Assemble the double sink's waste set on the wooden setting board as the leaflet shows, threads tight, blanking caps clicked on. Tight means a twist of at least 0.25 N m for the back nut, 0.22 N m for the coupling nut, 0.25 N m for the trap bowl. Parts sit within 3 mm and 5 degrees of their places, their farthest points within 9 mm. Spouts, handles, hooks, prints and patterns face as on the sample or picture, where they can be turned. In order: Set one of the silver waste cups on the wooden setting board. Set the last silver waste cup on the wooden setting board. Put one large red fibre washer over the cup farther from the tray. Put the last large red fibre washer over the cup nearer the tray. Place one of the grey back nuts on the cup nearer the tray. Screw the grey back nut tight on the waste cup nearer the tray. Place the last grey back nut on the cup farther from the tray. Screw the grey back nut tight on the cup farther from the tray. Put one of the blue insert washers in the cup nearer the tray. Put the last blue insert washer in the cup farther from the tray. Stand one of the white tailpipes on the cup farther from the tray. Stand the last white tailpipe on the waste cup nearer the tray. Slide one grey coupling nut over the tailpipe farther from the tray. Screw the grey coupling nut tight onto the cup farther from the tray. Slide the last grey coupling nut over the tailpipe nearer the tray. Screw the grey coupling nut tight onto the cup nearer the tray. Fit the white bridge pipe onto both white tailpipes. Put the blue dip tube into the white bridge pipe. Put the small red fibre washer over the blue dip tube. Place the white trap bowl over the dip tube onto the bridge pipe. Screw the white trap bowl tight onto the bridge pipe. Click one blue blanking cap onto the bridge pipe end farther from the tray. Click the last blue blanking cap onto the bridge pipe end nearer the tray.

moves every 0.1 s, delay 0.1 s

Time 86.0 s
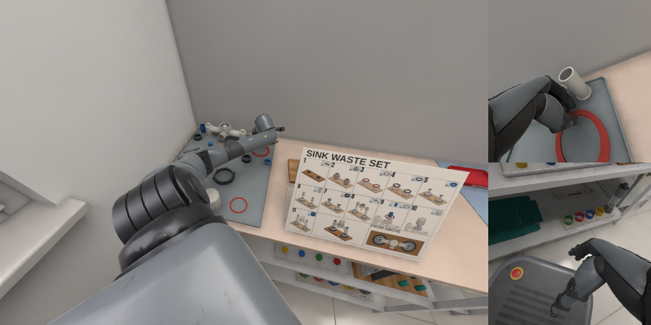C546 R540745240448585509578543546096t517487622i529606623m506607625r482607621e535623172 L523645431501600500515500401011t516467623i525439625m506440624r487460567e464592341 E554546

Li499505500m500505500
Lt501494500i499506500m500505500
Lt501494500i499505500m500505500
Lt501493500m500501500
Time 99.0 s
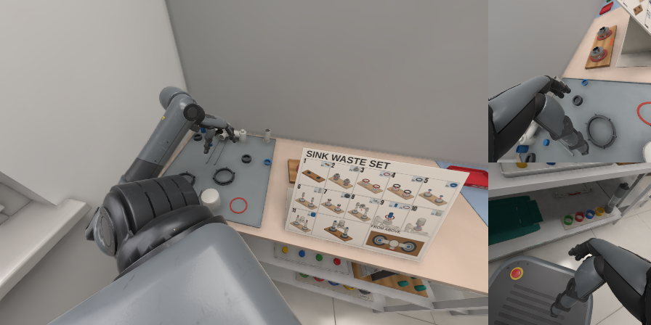C546 R540745239448585508578543546096t517487622i529606623m506607625r482607621e535623172 L478606373501600499423500436096t517513622i529394624m506393625r487460567e420602290 E554546

L500554500501490501500
L501550500501491501500
L501542500501493501500
L500533500500496500500
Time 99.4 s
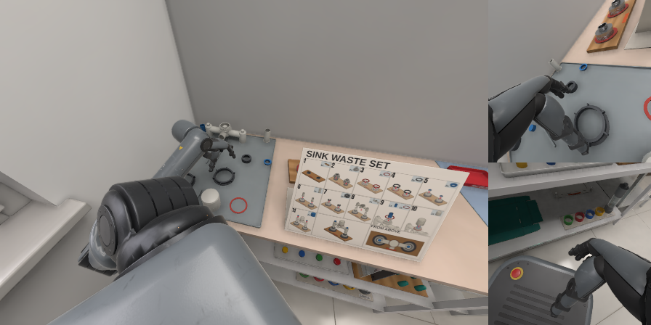C546 R540745239448585508578543546096t517487622i529606623m506607625r482607621e535623172 L478628373500600500433500425096t517513622i529394624m506393625r487460567e424607280 E554546

L500523500
L500514500
L500507500
hold
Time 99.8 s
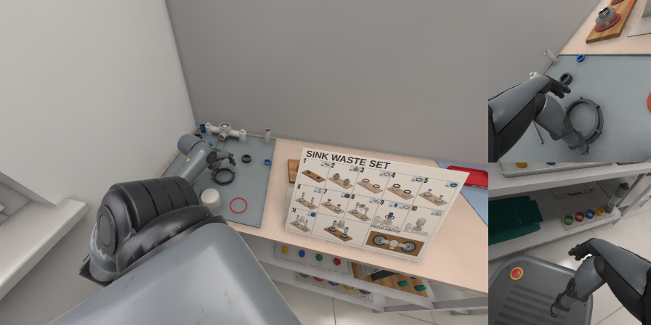C546 R540745239448585508578543546096t517487622i529606623m506607625r482607621e535623172 L478637373500600500435500424096t517513622i529394624m506393625r487460567e425608277 E554546

L500500500
hold
hold
L500500500
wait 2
L501507499
L502513499
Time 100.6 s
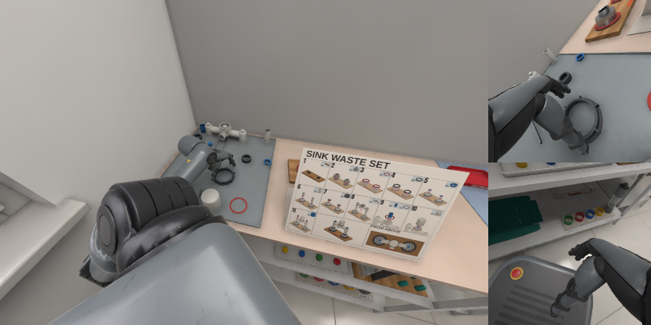C546 R540745239448585508578543546096t517487622i529606623m506607625r482607621e535623172 L478638373500600500435500424096t517513622i529394624m506393625r487460567e425608277 E554546

L501514499
L501511500
L500508500
L500504500
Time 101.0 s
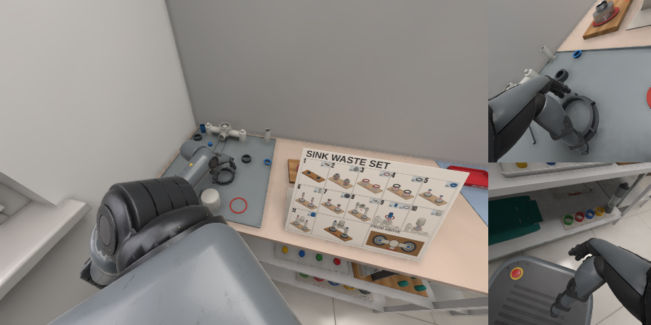C546 R540745239448585508578543546096t517487622i529606623m506607625r482607621e535623172 L478644373500600500435500424096t517513622i529394624m506393625r487460567e426609276 E554546

hold
hold
hold
Lt500495501i499509501m500505500
L500500500
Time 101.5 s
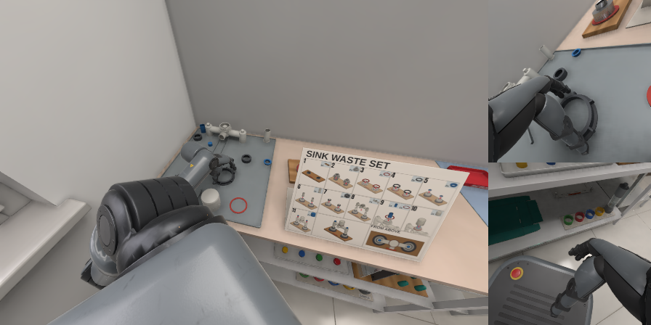C546 R540745239448585508578543546096t517487622i529606623m506607625r482607621e535623172 L478644373500600500435500424096t517512622i529397624m506394625r487460567e426609275 E554546

Lt500495502
Lt500493501i500505500m500505500
Lt500492501i499505500m500505500
Lt500498500i500502500m500505500
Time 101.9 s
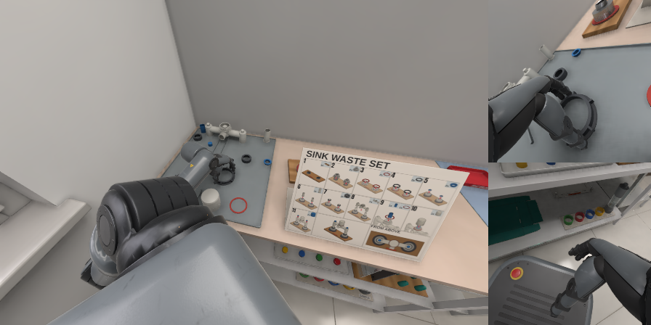C546 R540745239448585508578543546096t517487622i529606623m506607625r482607621e535623172 L478644373500600500435500424086t517505623i528404624m506401625r487460567e426609275 E554546

Lt500501500i500501500m500505500
Lm500505500
Lm500505500
Lt500488502i500506501m500503500
Lt501467502i499515501m500511499r500500497
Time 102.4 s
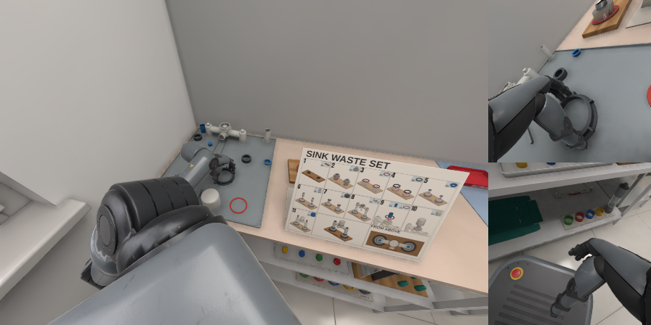C546 R540745239448585508578543546096t517487622i529606623m506607625r482607621e535623172 L478644373500600500435500424086t517508623i528405624m506406625r487460567e426609275 E554546

Lt502450497i498524500m500520498
L503493500500501500500t503447494i498527499m500524496r500500497
L507482500500502500500i498528499m500525497r500500497
L519478501500506500500t505448494i498528499r500500497
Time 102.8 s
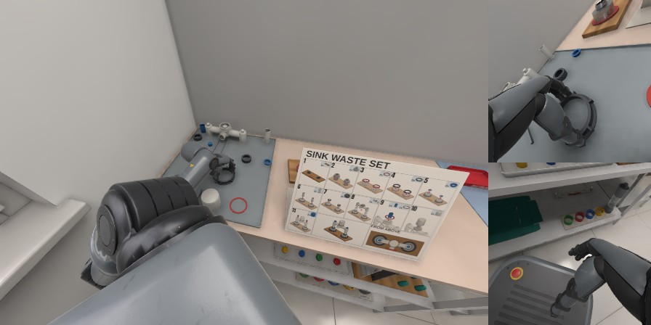C546 R540745239448585508578543546096t517487622i529606623m506607625r482607621e535623172 L479642373500600500434500425081t515503624i528406625m506405624r487460564e426609277 E554546

L537481502500513500500t506449494r500500497
L550485503500517500500r500500497
L554488503500518501500
L555489503500518500500r500499497
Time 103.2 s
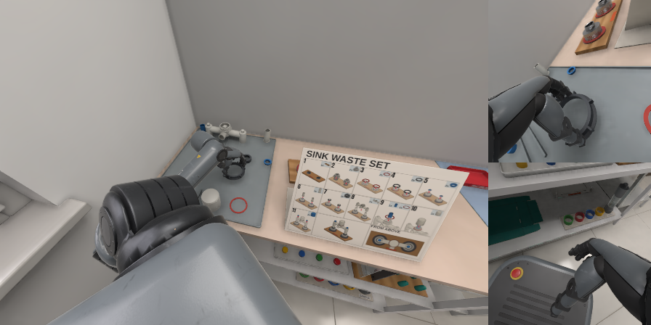C546 R540745239448585508578543546096t517487622i529606623m506607625r482607621e535623172 L496635374500600500421500439081t515503624i528406625m506405625r487460560e429609292 E554546

L554489503500518500500
L554489503500518500500
L554489503500517499500t506449494r500499499
L554489503500517499500e533498538
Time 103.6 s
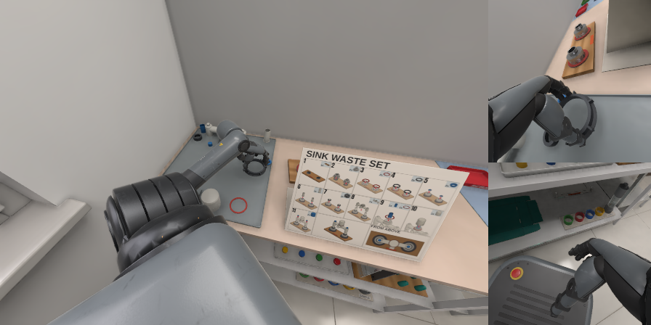C546 R540745239448585508578543546096t517487622i529606623m506607625r482607621e535623172 L519630375499600500407499462081t515503624i528406625m506405625r487459557e438608311 E554546

L554489503500518499500e537496537
L554489503500518499500e538493536
L554488503500518499500e541490534
L554488503500518500500e545488530
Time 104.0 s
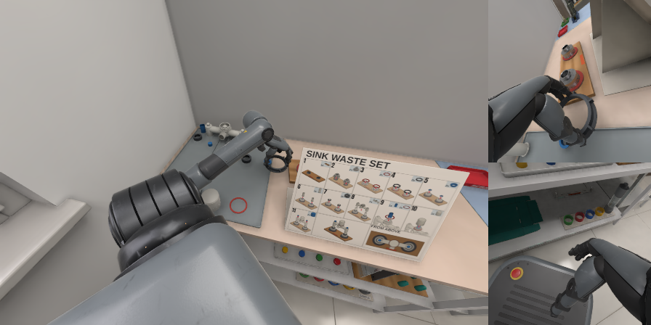C546 R540745239448585508578543546096t517487622i529606623m506607625r482607621e535623172 L543625377500600499401500488081t516503624i528406625m506405625r487458557e455605327 E554546

L554489503500517500500
L553490503501517499500
L549491502501516499500
L540496502500513499500
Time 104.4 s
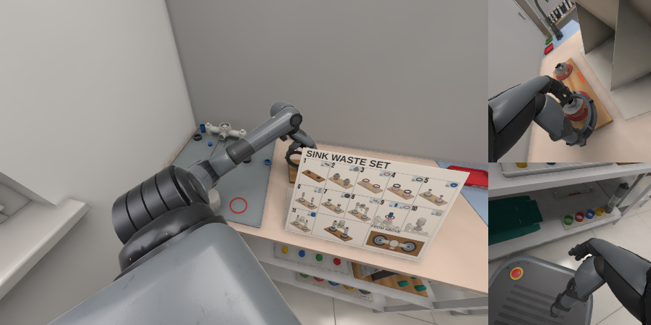C546 R540745239448585508578543546096t517487622i529606623m506607625r482607621e535623172 L566621379499600500401499515081t516503624i528406625m506405625r487458557e476598338 E554546

L527506501500509499500
L515512500500505499500
L505510500
L500505500
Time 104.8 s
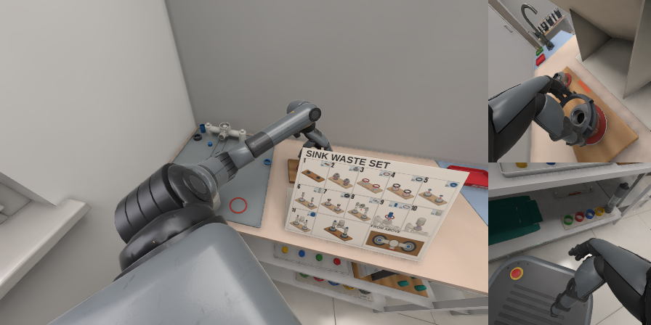C546 R540745239448585508578543546096t517487622i529606623m506607625r482607621e535623172 L576624379500600499404500526081t516503624i528406625m506405625r487458557e484595339 E554546

L499504500
hold
hold
hold
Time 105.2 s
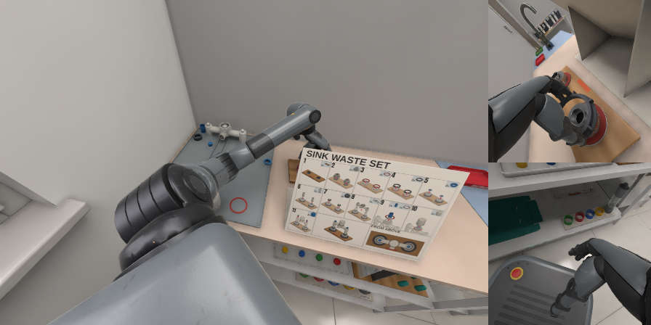C546 R540745239448585508578543546096t517487622i529606623m506607625r482607621e535623172 L576625379500600499403500526081t516503624i528406624m506405625r487458557e484596339 E554546

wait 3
L500501500
L500503500
L500505499499500500500
L500505499
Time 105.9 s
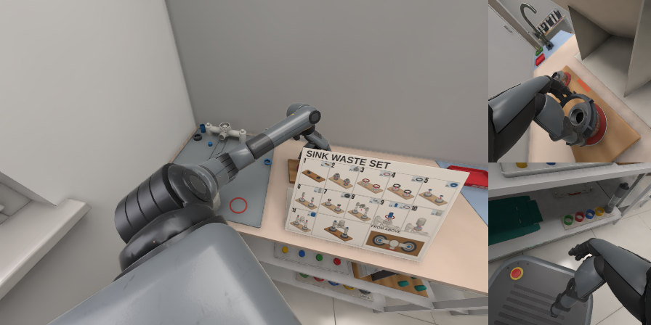C546 R540745239448585508578543546096t517487622i529606623m506607625r482607621e535623172 L576626379500600499403500526081t516503624i528406625m506405625r487458557e484596338 E554546

L500505500
L500505500
L499505500
L499505500
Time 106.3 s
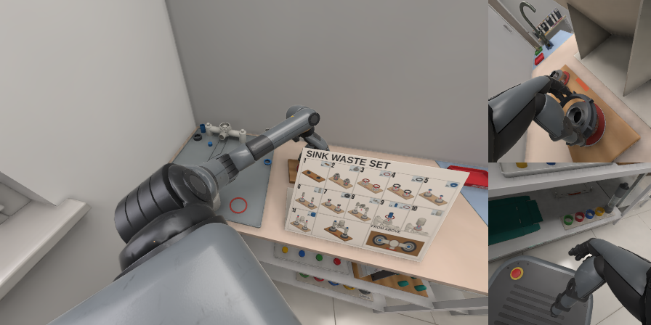C546 R540745239448585508578543546096t517487622i529606623m506607625r482607621e535623172 L576628379500600499403500526081t516503624i528406625m506405625r487458557e484597338 E554546

L500505500
L500505500
L500505500
L500505500
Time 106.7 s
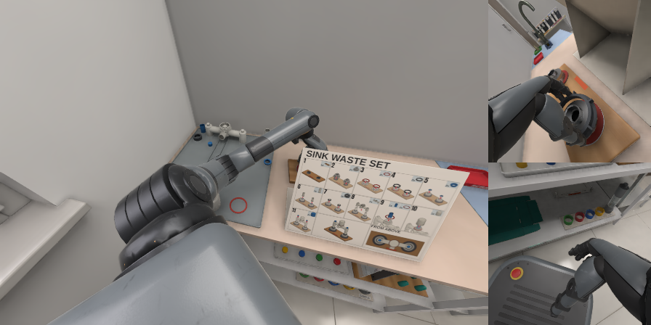C546 R540745239448585508578543546096t517487622i529606623m506607625r482607621e535623172 L576631379500600499403500526081t516503624i528406625m506405625r487458557e484597337 E554546

L500505500
L500505500
L500505500
L500505500
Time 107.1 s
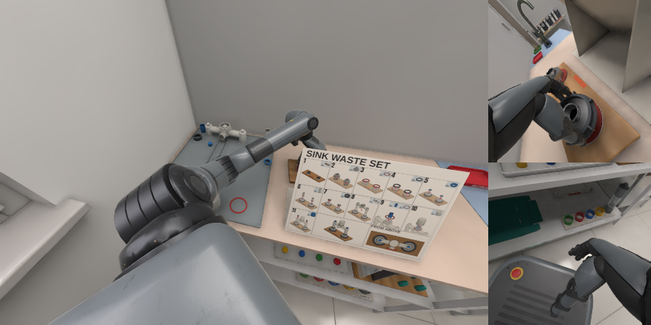C546 R540745239448585508578543546096t517487622i529606623m506607625r482607621e535623172 L576633379500600499403500526081t516503624i528406625m506405625r487458557e484598337 E554546

L500505499
L500505499
L500505500
L500505500
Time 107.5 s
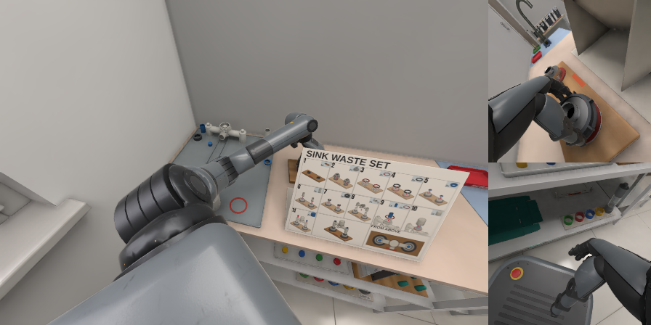C546 R540745239448585508578543546096t517487622i529606623m506607625r482607621e535623172 L576635379500600499403500526081t516503624i528406625m506405625r487458557e484598337 E554546

L500505500
L500505500
L500505500
L500505500
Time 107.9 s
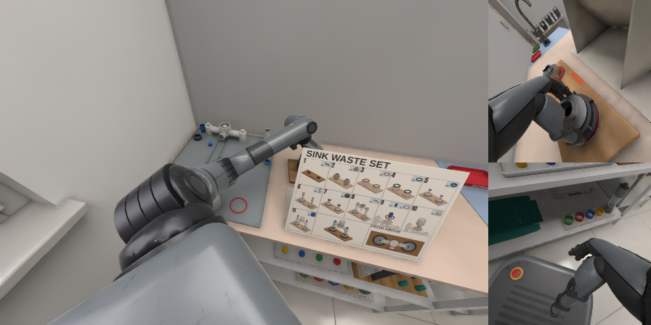C546 R540745239448585508578543546096t517487622i529606623m506607625r482607621e535623172 L576638379500600499403500526081t516503624i528406625m506405625r487458557e484599336 E554546

L500504500500505500500
L500504500500512500500
L500500501500497500500
hold
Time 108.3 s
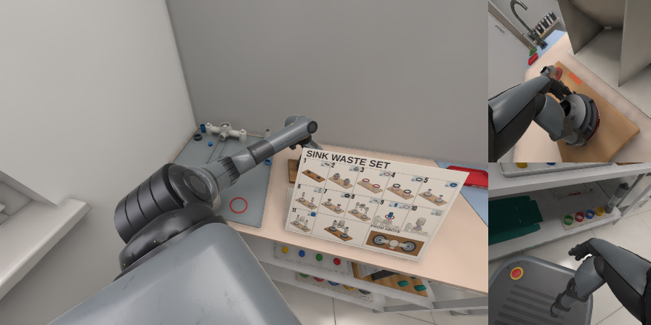C546 R540745239448585509578543546096t517487622i529606623m506607625r482607621e535623172 L576638379500600499406500534081t517503624i528406625m506405625r487458557e485598337 E554546

hold
hold
Lt506450494r500499500
hold
Lt503472501i499516501m500514500
